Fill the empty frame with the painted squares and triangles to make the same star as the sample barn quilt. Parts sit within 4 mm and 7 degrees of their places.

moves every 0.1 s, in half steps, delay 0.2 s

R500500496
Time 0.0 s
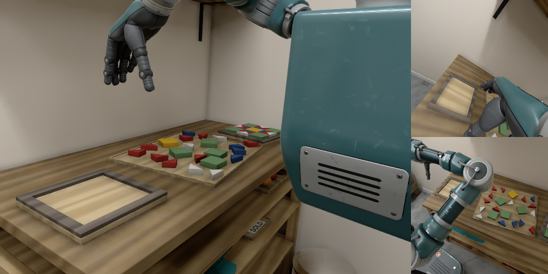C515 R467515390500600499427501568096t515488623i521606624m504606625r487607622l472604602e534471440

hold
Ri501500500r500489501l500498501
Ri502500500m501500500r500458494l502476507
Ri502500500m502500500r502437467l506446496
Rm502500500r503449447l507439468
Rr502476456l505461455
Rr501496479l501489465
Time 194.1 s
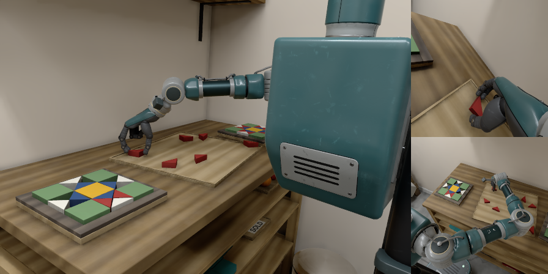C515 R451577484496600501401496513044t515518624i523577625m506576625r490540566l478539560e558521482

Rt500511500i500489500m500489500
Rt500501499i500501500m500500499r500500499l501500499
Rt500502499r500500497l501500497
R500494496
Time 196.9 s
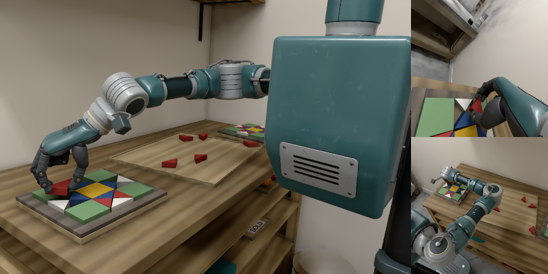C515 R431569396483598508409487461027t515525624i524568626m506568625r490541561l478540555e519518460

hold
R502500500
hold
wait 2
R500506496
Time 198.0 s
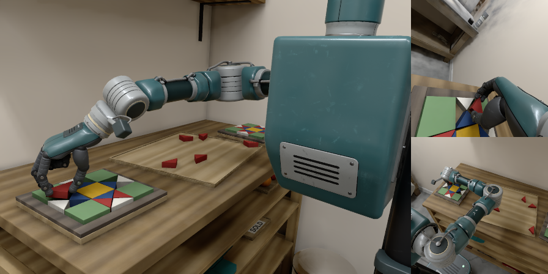C515 R431571396483598508409487461027t515525624i524568626m506568625r490541561l478540555e519520460

R504502498496498492500
R498504502493500488500
R496504502489500481500
R494502502487500479500
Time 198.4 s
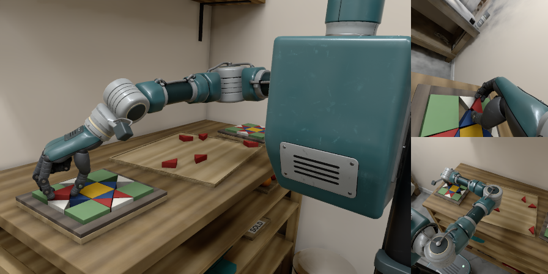C515 R432573395486599506409490460027t515525624i524568626m506568625r490541561l478540555e519520460

R496502500491500488500
hold
hold
hold
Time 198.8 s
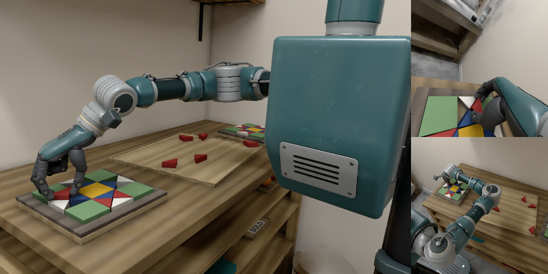C515 R431573396497600499408497461027t515526624i524568626m506568625r490541561l478540555e518520459

Rt500502500m500498500
Rt500499500i500499500m500499500
Ri500501500m500501500
Rt500498500i500502500m500502500
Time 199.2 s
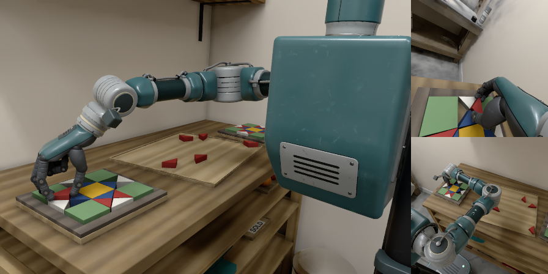C515 R431573396497600499408497461028t515525624i524568626m506568626r490541561l478540555e518520459

Rt500498500i500503500m500503500
Rt500497500i500504500m500503500
Rt500491500i500509500m500507500r500500502l500500501
Rt500490500i500507500l500500502
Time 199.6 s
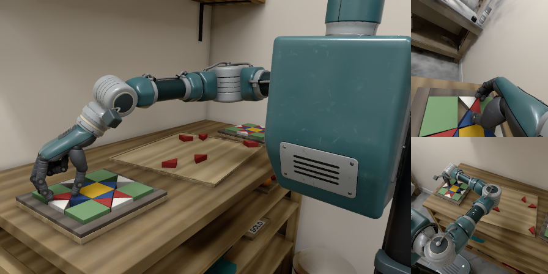C515 R431573396497600499408497461033t515523624i524571626m506571626r490541561l478540555e518520459

Rt500490500r500499503
Rt500493500r500500502l500500502
Rr500500502
Rt501498500r500500502
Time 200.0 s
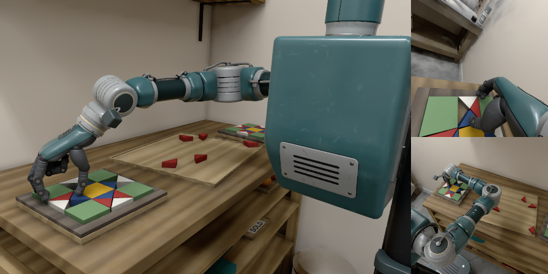C515 R431573396497600499408497461048t515514624i524578626m506577626r490540564l478540557e518520459

hold
Rt501500500l500499501
Rt500501500l501499501
Rt500502500l501499501
Rt500503500
Rt500503500
R500490498t500505500i500494499m500494499e498486500
R500470498t500505500
R504456504t500505500i500494500
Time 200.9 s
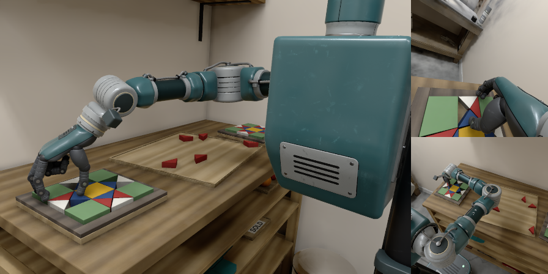C515 R431573396497600499408497461049t515514624i524578626m506577626r490540566l479539559e518520459

R511454517500502500500t500504500
R520460539500506500500t500504500
R533468564500508500500t500501500
R544476588500512500500t500503500i500498500m500498500r500500498l500500499
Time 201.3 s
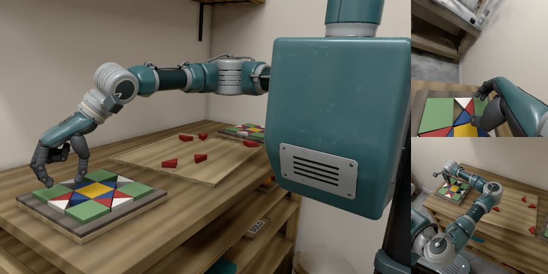C515 R432565398497600499408497462037t515519624i524571625m506572625r490540566l479539559e519515460

R553484607500514500500t500501500i500499500m501500500r499500500l500500501e581488560
R556488613500516500500t500504499i500498499m500499500r500500498l500500499
R556490613500516498500t500501500i500501500m500500501r500500501l500500501
R554494613500516498500
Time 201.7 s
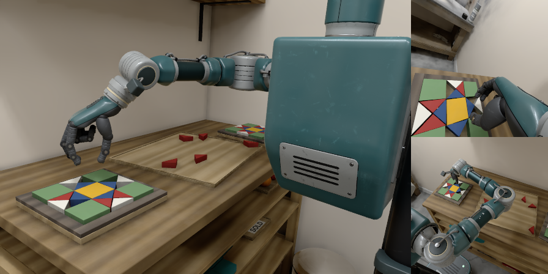C515 R441560416496600499405496470033t515522624i524569626m506570625r490540565l479539559e533512472

R554494613500516500500e590500537
R556496613500516500500e589498531
R554498613502514498500e585500522
R554500613502514498500e581504518
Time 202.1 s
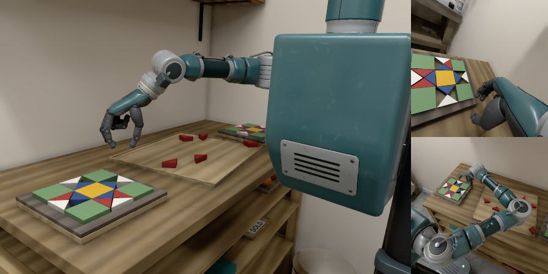C515 R455558444496600499402496483032t515523624i524570625m506571626r490540566l479539560e558511483

R554500613500516500500e579504512
R556500613500516500500e574502508
R556502613502516500500
R554506613502516500500
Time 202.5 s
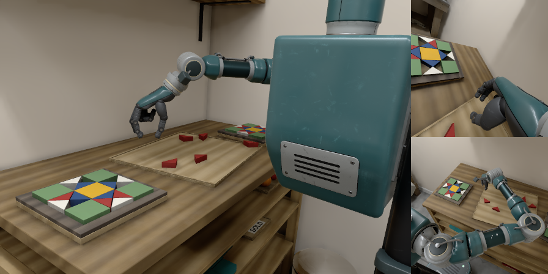C515 R467558470496600499400496495032t515523624i524570626m506570626r490540566l479539560e576512485

R554506613500516498500
R554506613500516498500
R554510613500516500500e538506496
R554512613502516500500e526504497
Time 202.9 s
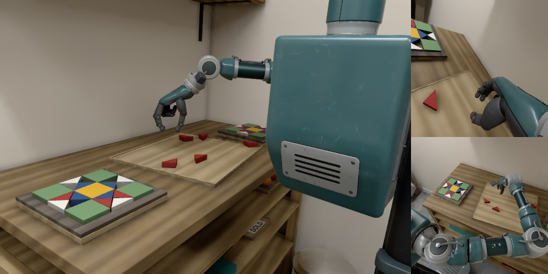C515 R478559492496600500400496505032t515523624i524570626m506570626r490540566l479539560e585513485

R554514613502516500500e520506497
R554520611500516500500e510510499
R554522611500516500500e500510500
R549526601502514500500
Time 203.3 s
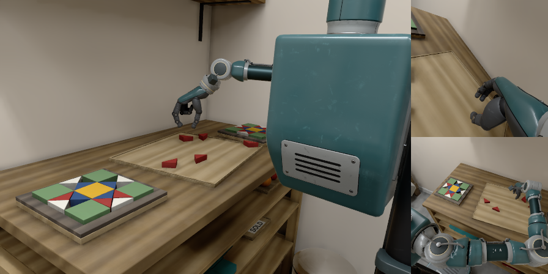C515 R490562517496600500402496517032t515523624i524570626m506570626r490540566l479539560e592515484

R540526580502512500500
R529526558502508500500
R518524535502506500500
R509518516
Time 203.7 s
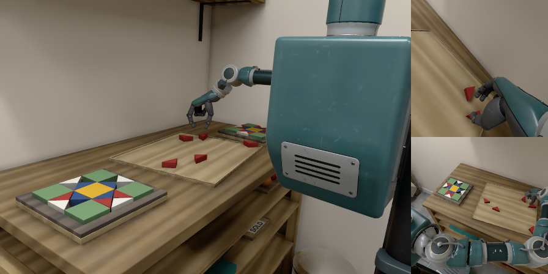C515 R502569541496600501404496528032t515523624i524570626m506570626r490540566l479539560e590518484

R504506504
hold
hold
hold
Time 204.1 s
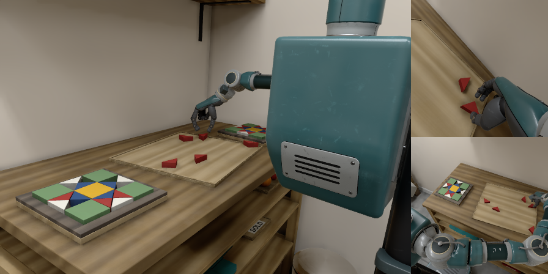C515 R504572545496600501405496530032t515523624i524570626m506570626r490540566l479539560e590519484

hold
R498498494
hold
hold
hold
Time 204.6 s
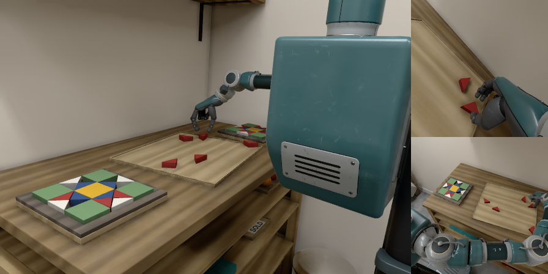C515 R503572545496600501405496530032t515523624i524570626m506570626r490540566l479539560e590519484

R502506498
R502514498
R502518496
R500516496500500500500
R500514496
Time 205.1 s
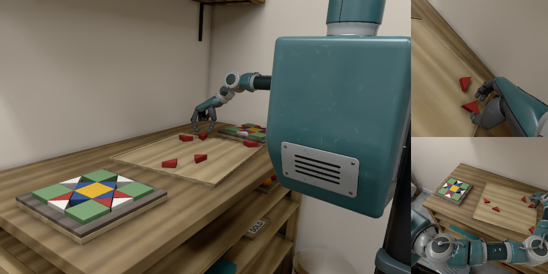C515 R504574545496600501405496530032t515523624i524570626m506570626r490540566l479539560e590520484

R500512496
hold
hold
hold
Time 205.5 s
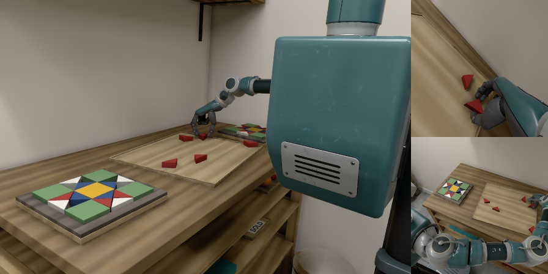C515 R504577545496600501405496530032t515523624i524570626m506570626r490540566l479539560e589521484

Rt500505500i500494500m500494500
Rt500511500i500488500m500488500
Rt499511500i500488500m500488500
Rt500506500i500494499m500494499
Rt500503499i499498499m500498498r500500499l500500499
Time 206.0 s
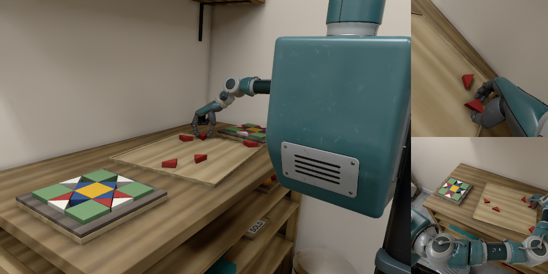C515 R504577545496600501405496530023t515527624i524565626m506565626r490540566l479539560e589521484

Rt501504498r500500497l500500498
R500492498l501500497
R500478498t501505498r500500497
R497464490t500505499r500501498l500501498
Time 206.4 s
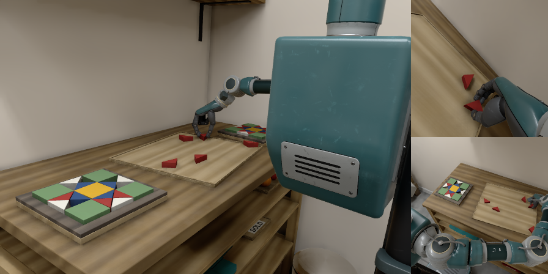C515 R504577545496600501405496530020t515528625i524562626m506563626r490540564l478539558e589521484

R491460476500502498500
R482460453e512476501
R472466428500504498500r500501498l500500499
R463472406498506498500
